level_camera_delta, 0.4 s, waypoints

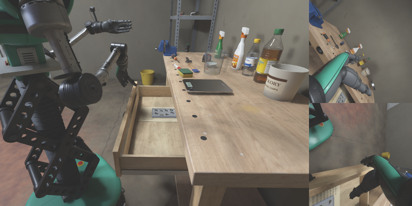R -139 331 838, 51 86 7, -64 32 70, 96, tips 15 -12 123, 21 104 125, 4 106 125, -13 106 122, -28 104 103. L -193 22 1033, 68 -12 -72, -73 -4 -68, 96, tips 15 12 123, 21 -106 124, 4 -106 125, -13 -107 122, -28 -104 102. Camera 472, 1 47 88, 100 -1 0

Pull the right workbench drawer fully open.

R543490490512541542500t499500500i500502499m500500500r500500500l500501499 L500500500
